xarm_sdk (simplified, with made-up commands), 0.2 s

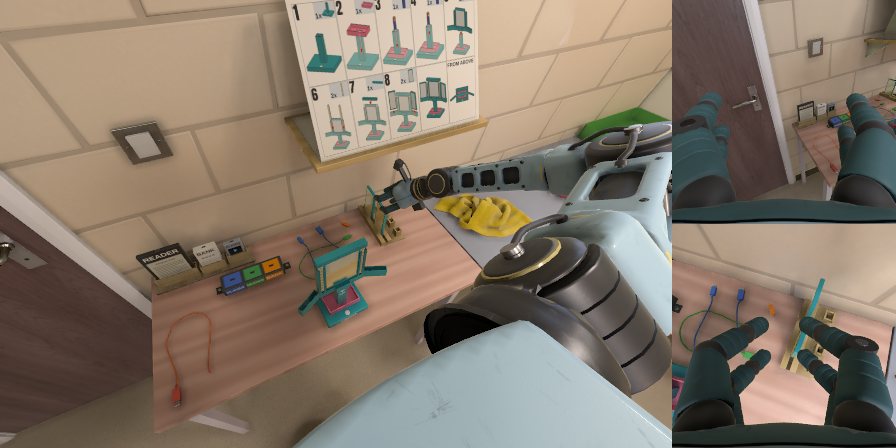R 471 -529 204, 68 4 -73, 7 -100 0, 27, tips 19 -22 131, 19 22 131, -19 22 131, -19 -22 131. L 336 424 477, 84 -54 -7, -54 -83 -16, 112, tips 19 66 131, 19 -66 131, -19 -66 131, -19 66 131. Base. Head -39 50. Camera 112 -50 775, 50 -41 -76, -63 -78 0
right.set_servo_cartesian([470.6, -528.8, 204.3, 179.7, -42.7, 4.2])
right.set_gripper_position(208)
right.move_thumb(18.7, -21.6, 131.0)
right.move_index(18.6, 21.9, 131.0)
right.move_middle(-18.6, 21.6, 130.8)
right.move_ring(-18.6, -21.7, 130.9)
left.set_servo_cartesian([336.4, 424.1, 477.3, -114.5, -80.0, -98.4])
left.set_gripper_position(850)
left.move_thumb(18.6, 66.1, 131.0)
left.move_index(18.6, -66.1, 131.0)
left.move_middle(-18.6, -66.1, 131.0)
left.move_ring(-18.6, 66.2, 131.0)
base.move(0.0, 0.0, 0.0)
head.move(-39.1, 49.6)

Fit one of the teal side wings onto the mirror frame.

right.set_servo_cartesian([517.2, -557.2, 186.6, 179.5, -44.5, -7.2])
right.set_gripper_position(209)
right.move_thumb(18.7, -21.7, 131.0)
right.move_index(18.6, 21.6, 131.1)
right.move_middle(-18.6, 21.9, 130.9)
right.move_ring(-18.6, -22.0, 130.9)
left.set_servo_cartesian([336.2, 424.1, 477.3, -114.3, -80.1, -98.6])
